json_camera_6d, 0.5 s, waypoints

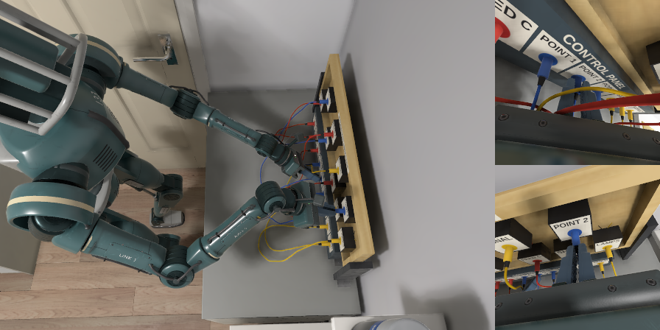R 222 123 945, 80 23 55, 3 91 -42, 6. L 232 41 1204, 82 50 28, 0 48 -88, 11. Base. Camera 1173, -3 -43 -90
{"right": {"position": [0.222, 0.123, 0.945], "rotation": [0.594, -0.358, -0.720, 0.035, 0.906, -0.421], "gripper": 0.006}, "left": {"position": [0.232, 0.041, 1.204], "rotation": [0.574, -0.719, -0.391, 0.002, 0.479, -0.878], "gripper": 0.011}, "base": [0.000, 0.000, 0.000]}

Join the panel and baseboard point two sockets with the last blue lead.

{"right": {"position": [0.237, 0.123, 0.942], "rotation": [0.578, -0.364, -0.731, 0.037, 0.906, -0.422], "gripper": 0.000}, "left": {"position": [0.231, 0.040, 1.204], "rotation": [0.571, -0.723, -0.388, 0.003, 0.475, -0.880], "gripper": 0.000}, "base": [0.001, 0.000, 0.001]}
